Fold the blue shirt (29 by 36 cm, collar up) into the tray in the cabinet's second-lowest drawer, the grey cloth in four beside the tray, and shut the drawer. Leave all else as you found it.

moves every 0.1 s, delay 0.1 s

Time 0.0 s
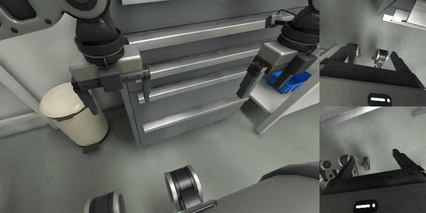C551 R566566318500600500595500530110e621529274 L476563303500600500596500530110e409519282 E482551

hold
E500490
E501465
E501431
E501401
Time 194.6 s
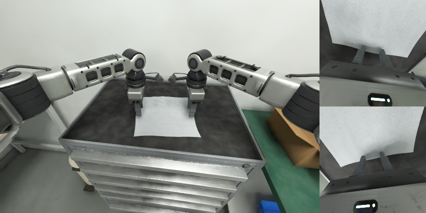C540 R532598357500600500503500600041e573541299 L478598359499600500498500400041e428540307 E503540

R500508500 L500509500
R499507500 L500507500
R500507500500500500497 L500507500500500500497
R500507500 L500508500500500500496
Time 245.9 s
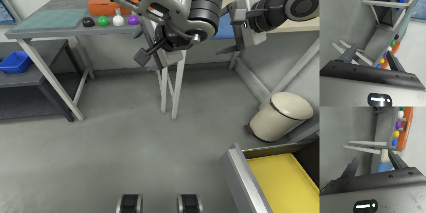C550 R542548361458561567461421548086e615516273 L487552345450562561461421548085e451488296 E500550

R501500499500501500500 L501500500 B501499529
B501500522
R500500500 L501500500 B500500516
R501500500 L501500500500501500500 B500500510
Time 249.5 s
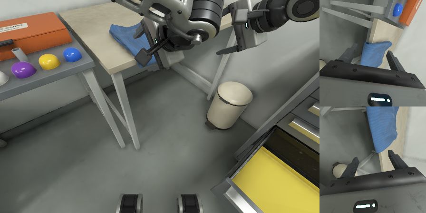C550 R542548361458561567461421548086e616516273 L488552345450562561461421548085e451488296 E500550

hold
hold
hold
R498503505501500501500 L502502504501500501500
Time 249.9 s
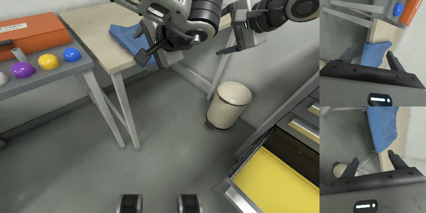C550 R542548361458561567461421548086e616516273 L487552345450562561461421548085e451488296 E500550

R496506511502500501504 L504505508502500501504
R494510518502501502500 L506508512502501502500
R493512522503501503500 L508509515503501503500
R492513523504501503500 L508511517504501503500
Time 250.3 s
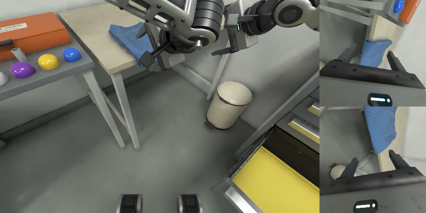C550 R540551367457558569464419546090e614517276 L489554349449559563463419546089e453490297 E500550

R492513523504501502504 L509510517504501503505
R492512523504501503500 L508510517504501503500
R492513523504501503503 L508510517504501502500e512517505
R493513524504501503500 L508510516503501502500e510519506
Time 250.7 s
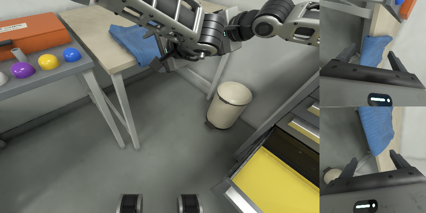C550 R537557377456552573468415542097e609521283 L493559357447553567468415541094e460496299 E500550

R492512524504501503500 L509510516503501503505e510521506
R492512523504501503500 L509510517504501503500e509522505
R492513522503501502503 L508510516504502503500e508523505
R494510519503501502500 L506508513503501502500e506520504
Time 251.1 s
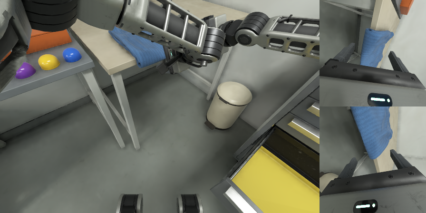C550 R533563387455547576472412537100e603526289 L497563364446547570471412537099e465505301 E500550

R496506514 L505505509502501501500e505515503
R499504507501500501500 L503502505e503508502
L501501502501500501500
R500500500 L500500500
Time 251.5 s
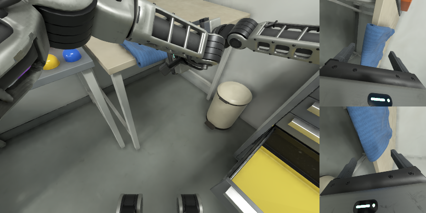C550 R532566392454544577474410535100e599529292 L498565367446544572473410535099e467512303 E500550

L500500499500500500500
L499500500
R498501502 L498502503
R495503506 L496504506e495507503
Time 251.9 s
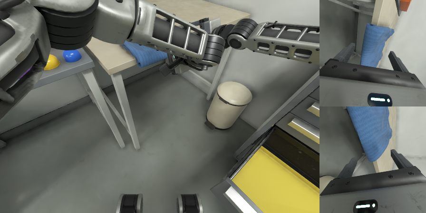C550 R532566393454544577474410535100e599529293 L498566367446544572474410535099e467512303 E500550

R493506509 L493505509e491512505
R491507511 L491506512
R491507512 L491507513
R491506512 L490507512
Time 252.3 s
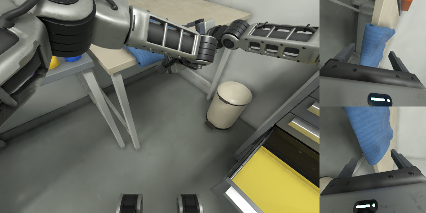C550 R529568397454544577474410535100e595529295 L495568372446544572474410535099e465516304 E500550

R491506512 L490507512
R491506512 L491506512
R490505513 L491505512
R490504513e480499510 L490504513
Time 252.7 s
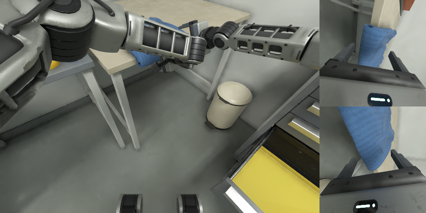C550 R525570401454544577474410535100e588530299 L492570376446544572474410535099e463518305 E500550

R490503513e480500509 L489504513
R491502513 L490503512
R492503510 L492502510
R494502508500500500492 L494501508500500500493
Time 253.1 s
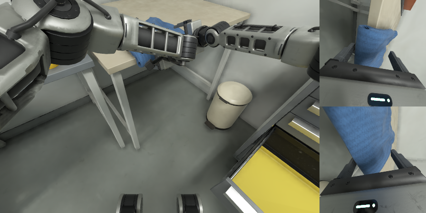C550 R521571407454544577474410535100e580531303 L487572382446544572474410535099e461520306 E500550

R497499505 L497498505
R499495502500500500488 L499495501500500500487
R501491499 L501491499
R502489498500500500488 L502490498500500500488
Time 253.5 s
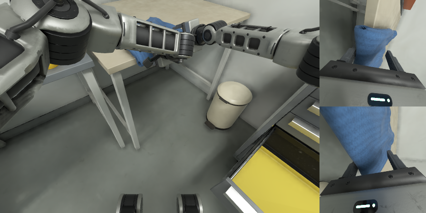C550 R519571409454544577474410535080e576533304 L486571384446544572474410535080e461520306 E500550

R502490498 L502490498
R501492497500500500488 L502491498500500500488
R502494497 L502494498
R503496498500500500488 L502497497500500500488
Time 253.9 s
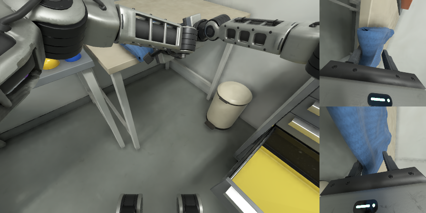C550 R520567408454544577474410535056e578530303 L487566383446544572474410535056e461518306 E500550

R502501498 L502501497
R501503498500500500488 L502503498500500500488
R502505497 L502505498
R502506497500500500490 L501506497500500500490
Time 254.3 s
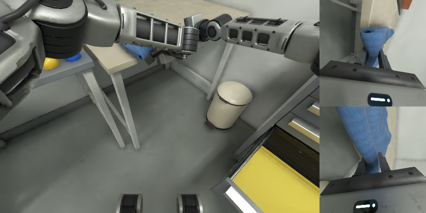C550 R521567407454544577473410535032e580529303 L487567382446544572474410535032e461517305 E500550

R502506498500500500490 L502507497500500500488
R502507498500500500490e501499500 L502506498500500500490
R502507498500500500490 L502506498500500500490
R502505498500500500493 L502506498
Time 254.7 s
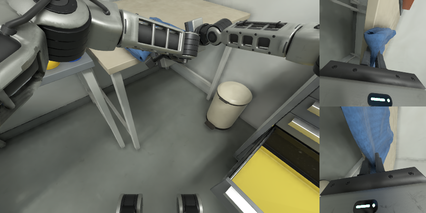C550 R521570406454544577474410535014e581529302 L488569381446544572474410535014e461519305 E500550

R501505498500500500493 L501505499500500500496
R501502499
hold
R500501500500500500495 L500500500499500500495
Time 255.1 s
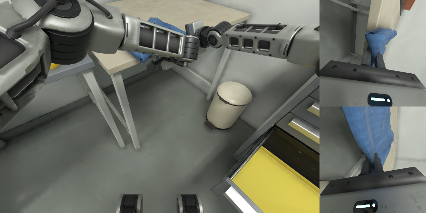C550 R522571406454543578474410535010e582530302 L488571381446543572474410535011e462520306 E500550

L500500500499500500495
L500501500500500500495
L500501500500500500495
L501501500500500499495
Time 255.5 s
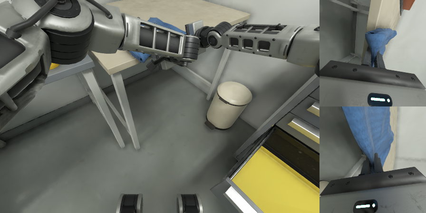C550 R522571406454543578474410534009e582530302 L488571381446543572474410535010e462520306 E500550

hold
L500501500499500500500
hold
hold
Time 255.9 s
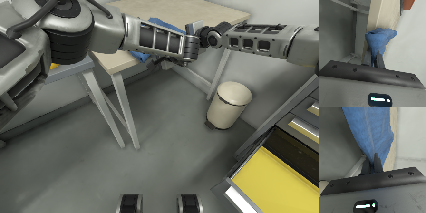C550 R522571406454543578474410534009e582530302 L488571381446543572474410535010e462520306 E500550

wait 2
R500500500 L500500500
R500497500e499494500 L500497500e499495500
R500491500e499489500 L500492500e499491500
R500486500e500485500 L500486500e499486500
R500482500e500482500 L500482500e499482500
